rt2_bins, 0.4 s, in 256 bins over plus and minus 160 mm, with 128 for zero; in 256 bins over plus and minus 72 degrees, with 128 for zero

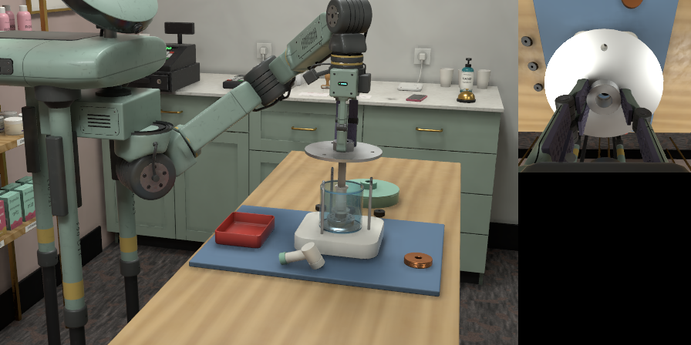R 682 -39 234, 0 0 -100, 0 -100 0, 40. Base. Camera 879 -1408 564, -25 93 -28, 96 26 0

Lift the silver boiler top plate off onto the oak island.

0 105 177 139 128 128 136 195 128 128 128
